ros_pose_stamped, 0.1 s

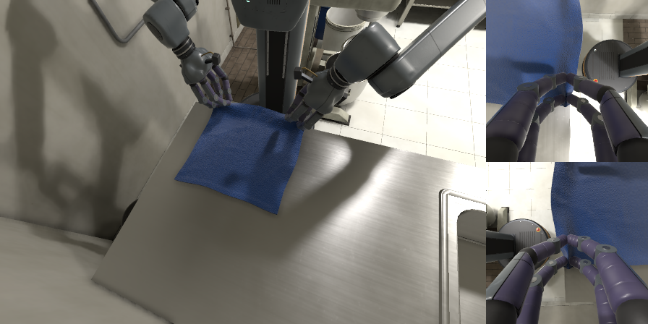R 487 -28 963, 1 42 -91, 100 -1 0, 0, tips 22 -6 177, 22 8 178, -22 12 177, -22 -8 177. L 488 220 964, 0 -43 -90, -100 1 -1, 0, tips 22 6 177, 22 -8 178, -22 -12 177, -22 9 177. Camera 925 269 1508, -39 -24 -89, -35 93 -10
right_pose: {position: {x: 0.4865, y: -0.0285, z: 0.9627}, orientation: {x: -0.694, y: -0.688, z: -0.154, w: 0.149}}
right_gripper: {position: 0.0000}
right_thumb: {thumb_x: 0.0221, thumb_y: -0.0058, thumb_z: 0.1772}
right_index: {index_x: 0.0221, index_y: 0.0078, index_z: 0.1779}
right_middle: {middle_x: -0.0221, middle_y: 0.0122, middle_z: 0.1769}
right_ring: {ring_x: -0.0221, ring_y: -0.0083, ring_z: 0.1775}
left_pose: {position: {x: 0.4882, y: 0.2197, z: 0.9637}, orientation: {x: 0.687, y: -0.693, z: 0.157, w: 0.154}}
left_gripper: {position: 0.0000}
left_thumb: {thumb_x: 0.0221, thumb_y: 0.0058, thumb_z: 0.1769}
left_index: {index_x: 0.0221, index_y: -0.0078, index_z: 0.1778}
left_middle: {middle_x: -0.0221, middle_y: -0.0115, middle_z: 0.1765}
left_ring: {ring_x: -0.0221, ring_y: 0.0087, ring_z: 0.1772}

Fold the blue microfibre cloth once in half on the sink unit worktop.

right_pose: {position: {x: 0.5062, y: -0.0293, z: 0.9925}, orientation: {x: -0.693, y: -0.688, z: -0.151, w: 0.151}}
right_gripper: {position: 0.0001}
right_thumb: {thumb_x: 0.0221, thumb_y: 0.0056, thumb_z: 0.1715}
right_index: {index_x: 0.0221, index_y: -0.0105, index_z: 0.1692}
right_middle: {middle_x: -0.0221, middle_y: -0.0042, middle_z: 0.1703}
right_ring: {ring_x: -0.0221, ring_y: 0.0088, ring_z: 0.1699}
left_pose: {position: {x: 0.5077, y: 0.2200, z: 0.9935}, orientation: {x: 0.697, y: -0.684, z: 0.153, w: 0.153}}
left_thumb: {thumb_x: 0.0221, thumb_y: -0.0058, thumb_z: 0.1713}
left_index: {index_x: 0.0221, index_y: 0.0106, index_z: 0.1691}
left_middle: {middle_x: -0.0221, middle_y: 0.0039, middle_z: 0.1700}
left_ring: {ring_x: -0.0221, ring_y: -0.0074, ring_z: 0.1697}
